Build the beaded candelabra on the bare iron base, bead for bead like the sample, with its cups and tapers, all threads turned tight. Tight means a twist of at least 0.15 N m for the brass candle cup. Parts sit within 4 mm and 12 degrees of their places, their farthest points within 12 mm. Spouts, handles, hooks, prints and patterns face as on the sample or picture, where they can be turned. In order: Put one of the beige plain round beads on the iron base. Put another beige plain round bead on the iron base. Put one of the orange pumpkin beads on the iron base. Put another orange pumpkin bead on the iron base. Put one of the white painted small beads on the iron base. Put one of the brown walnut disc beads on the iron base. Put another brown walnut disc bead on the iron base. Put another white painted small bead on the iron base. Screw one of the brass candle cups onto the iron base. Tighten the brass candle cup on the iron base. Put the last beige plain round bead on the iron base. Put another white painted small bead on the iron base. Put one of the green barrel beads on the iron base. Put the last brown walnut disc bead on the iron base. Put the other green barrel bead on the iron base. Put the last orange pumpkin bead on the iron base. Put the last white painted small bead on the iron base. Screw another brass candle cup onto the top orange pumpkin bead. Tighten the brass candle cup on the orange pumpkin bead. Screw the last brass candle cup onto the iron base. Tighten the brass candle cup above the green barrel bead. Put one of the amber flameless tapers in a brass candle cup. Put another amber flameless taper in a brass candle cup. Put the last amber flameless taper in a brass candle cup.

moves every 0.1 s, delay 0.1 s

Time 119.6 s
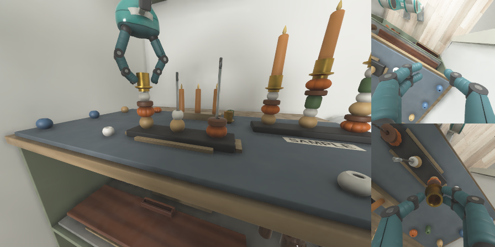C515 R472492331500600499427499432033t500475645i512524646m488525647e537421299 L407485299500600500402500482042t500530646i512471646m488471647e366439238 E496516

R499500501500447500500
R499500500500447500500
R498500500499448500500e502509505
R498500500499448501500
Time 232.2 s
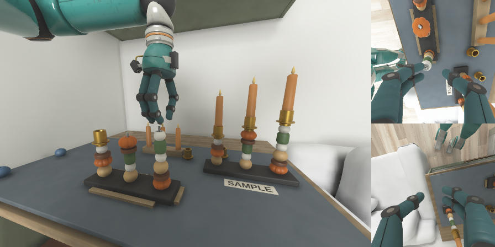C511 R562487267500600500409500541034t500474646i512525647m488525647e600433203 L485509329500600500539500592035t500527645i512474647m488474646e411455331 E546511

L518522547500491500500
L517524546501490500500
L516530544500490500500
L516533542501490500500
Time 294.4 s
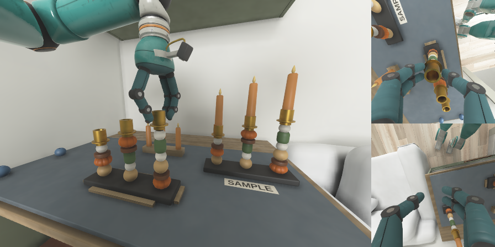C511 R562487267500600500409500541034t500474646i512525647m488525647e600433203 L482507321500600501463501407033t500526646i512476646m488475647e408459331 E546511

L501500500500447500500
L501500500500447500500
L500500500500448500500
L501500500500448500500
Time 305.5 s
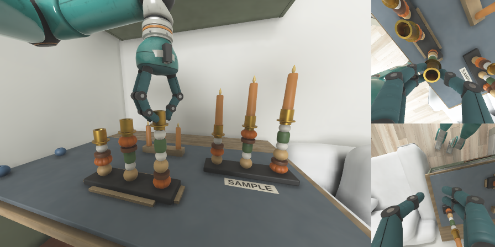C511 R562486267500600500409500541034t500474646i512525647m488525647e600433203 L483507321499600500588500548020t500518645i512480647m488483646e410457331 E546511

L500499500500553500500i500524490
L500499500500554500500t500473486i500525489m500521491
L500500500500554500500t500470484i500528488m500523490
L500499500500553500500
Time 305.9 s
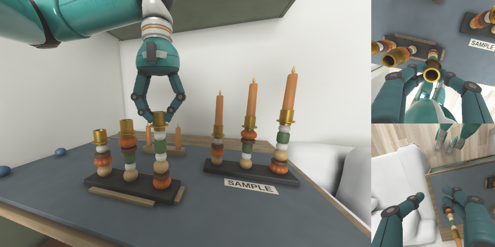C511 R562487267500600500409500541034t500474646i512525647m488525647e600433203 L482508320499600501596501471020t500518644i512480646m488483646e410458331 E546511

L500499500500553500500
L500499500500553500500e498499499
L500499501499553500500
L500499501499554500500
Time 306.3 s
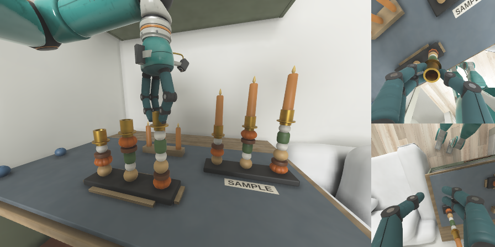C511 R562487267500600499409500541034t500474646i512525647m488525647e600433203 L482508320499600501548502412019t500518644i512480646m488483646e409458331 E546511

L500499501500554499500
L501499501500553499500
L501499501500553500500
L501499501500553500500e500501500
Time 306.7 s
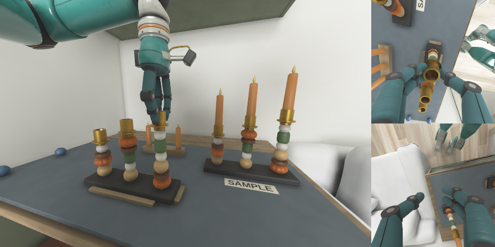C511 R562486267500600500409500541034t500474646i512525647m488525647e600433203 L482508321500600501471501404019t500518644i512480646m488483646e408458330 E546511

L501499501499554500500
L501499501499554500500
L501499500500553500500
L501499500500548500500
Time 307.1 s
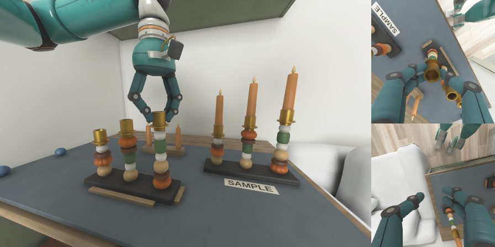C511 R562487267500600499409500541034t500474646i512525647m488525647e600433203 L481508321500600501412500453019t500518645i512481646m488483646e408460330 E546511

L502499500500541500500
L501499500500528500500
hold
L501499499500503500500
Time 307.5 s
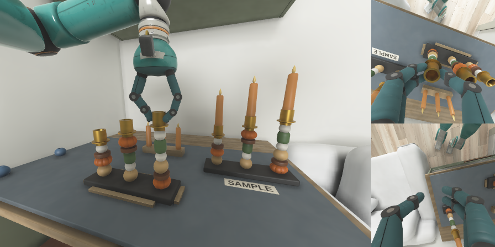C511 R562487267500600499409500541034t500474646i512525647m488525647e600433203 L481508321501600501400500503019t500518645i512481646m488483646e408462331 E546511

hold
L500500500
hold
hold
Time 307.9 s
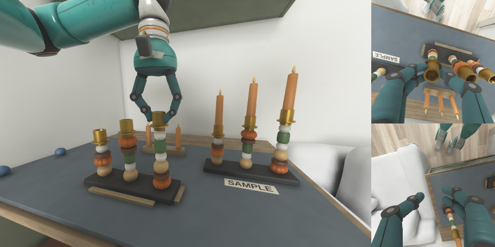C511 R562487267500600500409500541034t500474646i512525647m488525647e600433203 L481508321501600501400501504019t500518645i512481646m488483646e408461331 E546511

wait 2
Lt500482492i500516494m500513495
L501499499t500498500i500502500m500501500
Lt500501500i500499500m500499500
Lt500502500i500497500m500497500
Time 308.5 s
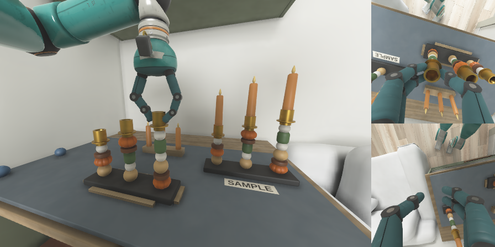C511 R562487267500600499409500541034t500474646i512525647m488525647e600433203 L482508321501600501400501503022t500520645i512480647m488482646e408462331 E546511

Lt500503500i500497500m500496500
Li500497500
Lt500502499
Lm500497500
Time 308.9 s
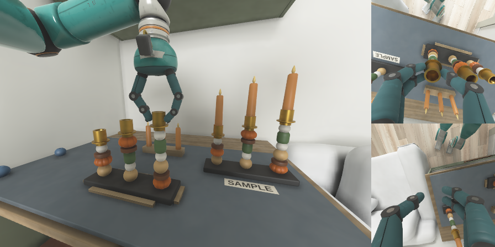C511 R562487267500600500409500541034t500474646i512525647m488525647e600433203 L482508321501600501400500503029t500523645i512476647m488479646e408462331 E546511

Lt500502500
hold
L500500500500493500500m500498500
L500500500499480500500
L500500499499466500500
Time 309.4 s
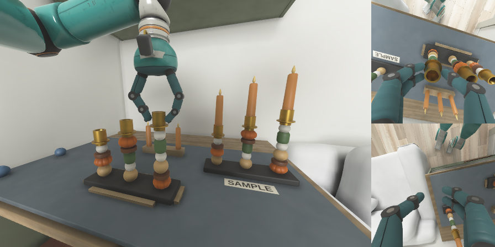C511 R562487267500600500409500541034t500474646i512525647m488525647e600433203 L482508321500600501400501496032t500525645i512476647m488476646e408461331 E546511

L500500499500455500500
L500500499500450500500
L500500499500447500500
L500500499500447500500t500501500
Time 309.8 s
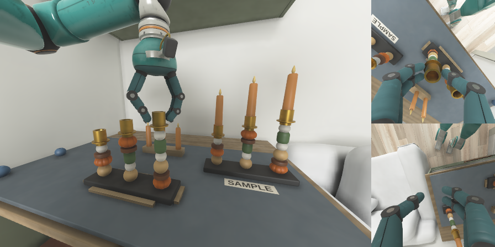C511 R562487267500600500409500541034t500474646i512525647m488525647e600433203 L482508321501600500424501435033t500525645i512476647m488475646e408460331 E546511

L500500499500447500500
L501500500500447499500
L501500500500447499500
L501500500500446500500
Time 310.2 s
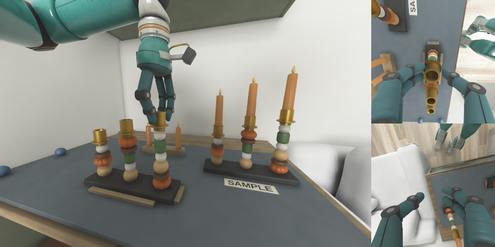C511 R562487267500600499409500541034t500474646i512525647m488525647e600433203 L482508321501600501493501400034t500526645i512476647m488475646e408458330 E546511

L501500500500446500500
L501500500500447500500
L501500500500447500500
L501500500500447499500e501496499
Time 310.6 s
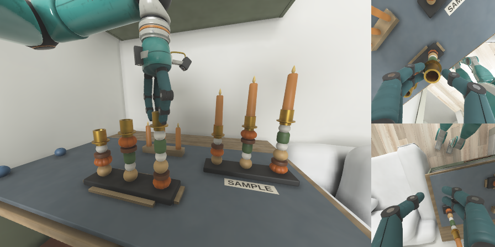C511 R562487267500600499409500541034t500474646i512525647m488525647e600433203 L482508321500600501566501425034t500526645i512476647m488475646e409458331 E546511

L501500501500447499500
L500500501500447500500
L500500501499447500500
L500500501500446500500
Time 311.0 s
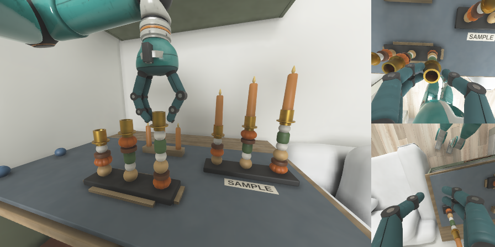C511 R562487267500600500409500541034t500474646i512525647m488525647e600433203 L483508321500600502600500494034t500526645i512476647m488475646e409457330 E546511

L500500501500446500500
L500500500500447500500
L500500501500447499500
L500500501500447499500
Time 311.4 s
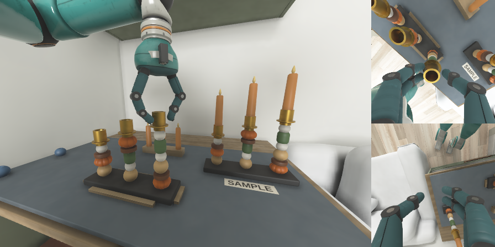C511 R562487267500600499409500541034t500474646i512525647m488525647e600433203 L483508321500600501575499567034t500526645i512476647m488475646e409456330 E546511

L499500501500447500500
L499500500500447500500
L499500500500447500500e500494498
L499500500500447500500
